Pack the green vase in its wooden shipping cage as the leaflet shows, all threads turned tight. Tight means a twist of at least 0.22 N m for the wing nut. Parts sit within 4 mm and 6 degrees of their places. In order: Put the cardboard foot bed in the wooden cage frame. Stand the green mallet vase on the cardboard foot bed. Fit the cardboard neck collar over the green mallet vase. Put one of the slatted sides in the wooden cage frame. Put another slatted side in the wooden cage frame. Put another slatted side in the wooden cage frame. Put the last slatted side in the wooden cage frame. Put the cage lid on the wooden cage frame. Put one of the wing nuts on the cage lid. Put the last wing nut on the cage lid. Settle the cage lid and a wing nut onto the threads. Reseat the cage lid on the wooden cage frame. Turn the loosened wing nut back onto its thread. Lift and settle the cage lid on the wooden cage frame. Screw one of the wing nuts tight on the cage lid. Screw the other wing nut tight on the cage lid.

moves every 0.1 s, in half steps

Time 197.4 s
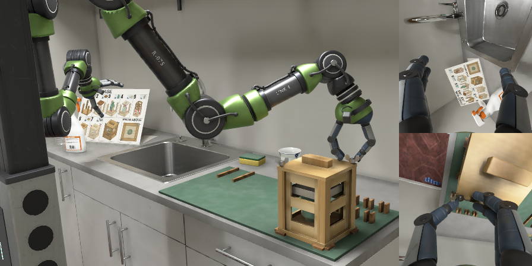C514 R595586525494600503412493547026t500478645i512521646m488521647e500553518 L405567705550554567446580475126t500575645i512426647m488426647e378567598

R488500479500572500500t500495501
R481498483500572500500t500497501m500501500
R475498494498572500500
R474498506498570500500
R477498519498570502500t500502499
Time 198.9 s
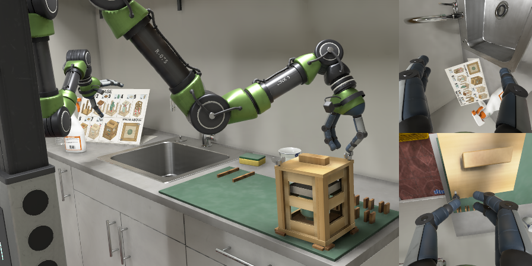C514 R592580528494600504428493569021t500484643i512522647m488522647e503551522 L404567705550554568446580475126t500575645i512426647m488426647e378567598

R522514483500386498500t500498501
R512528484501412496500t500494502
R503534486500448498500t500493502
R499526485500500498500
R496512483500544498500
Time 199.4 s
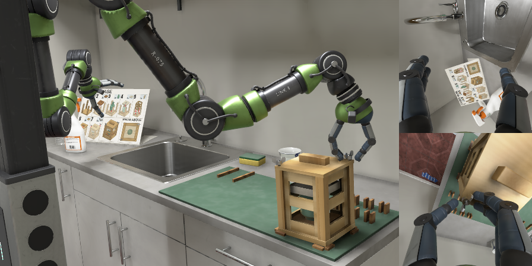C514 R595585525493600502405493532027t500478645i512522646m488522647e500554518 L405567704550554567446580475126t500575645i512426647m488426647e378567598

R490502481500572498500
R485502484500584498500
R479502493500586500500
R477502503500586500500
R478502515498586500500
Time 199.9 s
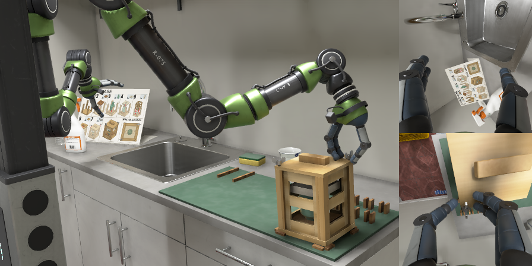C514 R591585523496600506440493580027t500477645i512521646m488521646e501553519 L405567704550554567446580475126t500575645i512426647m488426647e378567598

R484502525498586500500
R492502533498588502500i500502501
R500498535500578502500
R497486524500540502500i500501500
R489476512500496502500t500507499
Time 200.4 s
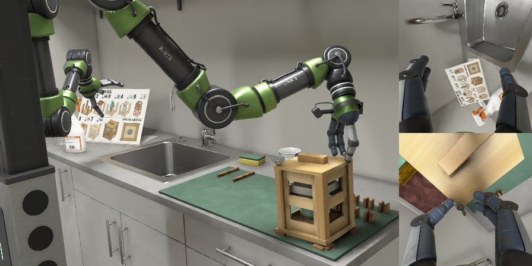C514 R591584528499600506485494599035t500471646i512523647m488522646e507548523 L405567704550554567446580475126t500575645i512426647m488426647e378567598

R485470503500448500500t500509499i500499500
R490468498502416500500t500509499
R508478494502394500500t500508498
R527488492500382500500
R530502486500380498500
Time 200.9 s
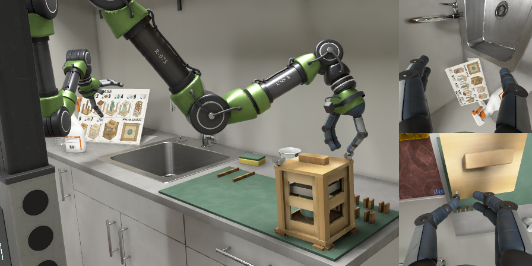C514 R592580528494600504427493568024t500481644i512522647m488522647e503551521 L404567704550554568446580475126t500575645i512426647m488426647e378567598

R524514485500388498500t500499500
R511528486500414498500t500497501
R503534486500448498500t500496501
R497526485500502498500
R496512481500546498500
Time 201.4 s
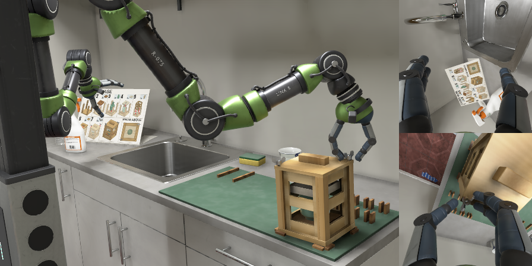C514 R595585525493600502405493532027t500478645i512522647m488522647e500554518 L405567704550554568446580475126t500575645i512426647m488426647e378567598

R490504481500574498500
R485502486500584498500i500501500
R479502493500586500500
R477502503500586500500
R478502515498586500500i500503500
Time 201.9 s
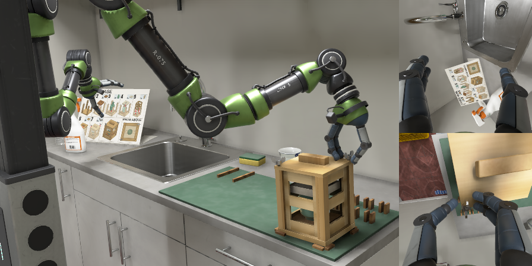C514 R592585523496600506440493580027t500477645i512521646m488521646e501553519 L405567704550554567446580475126t500575645i512426647m488426647e378567598

R482502527498586500500i500503501
R492502533498586502500m500501501
R500498535500578502500i500501501m500502501
R497486524500540502500i500499500
R489476512500496502500t500507499
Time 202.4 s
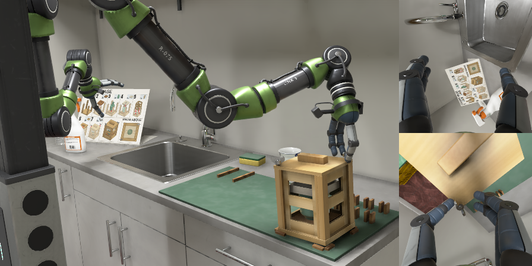C514 R591584528499600506485494599035t500471646i512523647m488522647e507548523 L405567704550554567446580475126t500575645i512426647m488426647e378567598

R485470503500448500500t500509499
R490468498500418500500t500509499
R508476494500394500500
R526486494500390500500t500506499
R526494494500420500500
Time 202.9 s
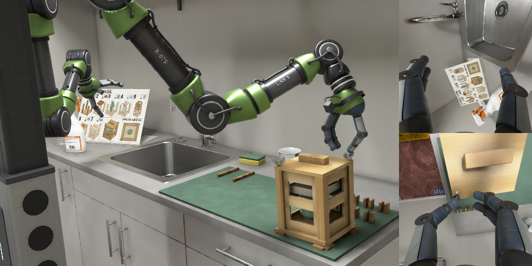C514 R592580528495600504428493570026t500480645i512522647m488522647e503551522 L404567704550554568446580475126t500575645i512426647m488426647e378567598

R517498496500460498500t500500499
Rt500498500
Rt500497500
hold
R496496499500498500500
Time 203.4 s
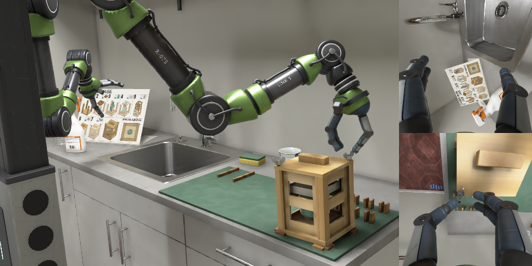C514 R594580527495600504422494562028t500478645i512522647m488522647e503551521 L405567705550554567446580475126t500575645i512426647m488426647e378567598

R497498495500488500500
R499500494500472500500
R500502490500454500500
R501502488500440500500
R501502488500440498500
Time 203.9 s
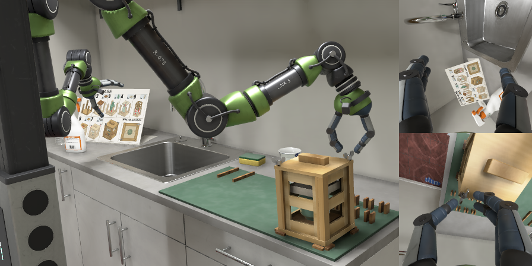C514 R594580526494600502408493538028t500477645i512522647m488522647e501552519 L405567705550554567446580475126t500575645i512426647m488426647e378567598

R500502492500450498500
R499504494502470498500
R498510498
R498522500
R498532500500504500500
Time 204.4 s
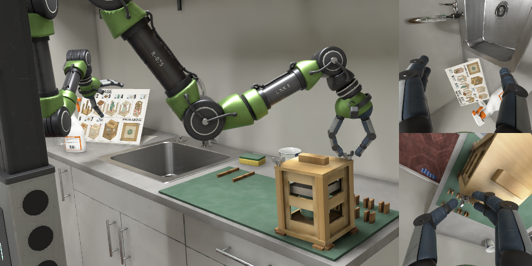C514 R595583525494600502402494521028t500477645i512523647m488522647e500554517 L405567704550554567446580475126t500575645i512426647m488426647e378567598

R498526491500528500500
R495514485500554500500
R492502482500576500500
R485502484500584500500
R479502493498586500500
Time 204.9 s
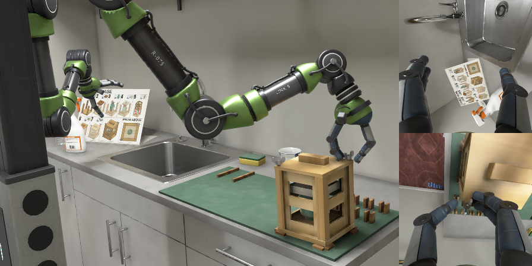C514 R593585523495600505420493560028t500477645i512521646m488523647e500553518 L405567705550554567446580475126t500575645i512426647m488426647e378567598

R475502502498586500500m500499499
R476502513498586500500m500499500
R482502525500586500500
R492500533500586500500i500503501
R500498535500578502500m500501501
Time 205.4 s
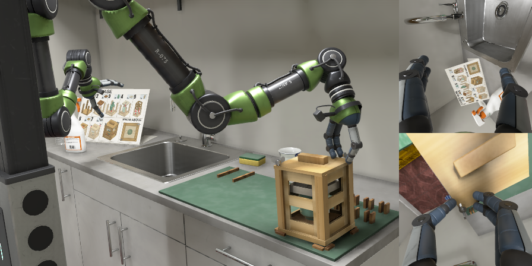C514 R591585526499600506471494596032t500473646i512522647m488521646e503551521 L405567704550554567446580475126t500575645i512426647m488426647e378567598

R498488526500544502500i500501500
R491478512500500502500
R485470505500452502500t500508499
R488468499502418502500t500508499
R506476493502394500500
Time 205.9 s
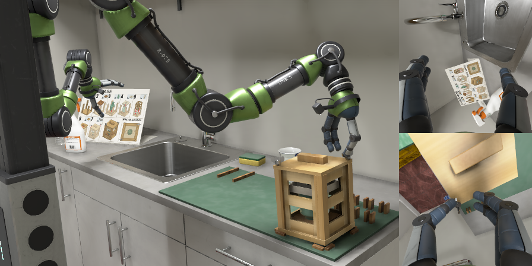C514 R590581528497600506455493589030t500475646i512522647m488522647e504550523 L405567705550554568446580475126t500575645i512426647m488426647e378567598

R527486490500382500500t500506499
R532502487500378498500
R524514485500386498500t500501500
R511528486500410498500t500498500
R503534486500444498500
